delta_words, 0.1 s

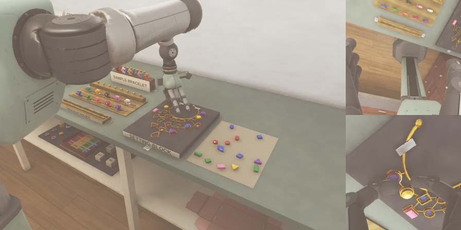R -10 556 986, 5 100 -9, 45 -10 -89, 13, tips 0 -14 124, 23 101 131, 0 17 131, -23 102 129. L -376 94 1039, 0 100 0, 94 0 -33, 126, tips 0 76 145, 23 -74 147, 0 -74 147, -23 -74 147. Base. Camera 589, -1 53 85, 100 1 0

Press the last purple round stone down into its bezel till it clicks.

R right 1 up 2 near 3 tipnear 1 open 12t500489509i500502499m500500500r500500500 L right 1 away 1 B500500500
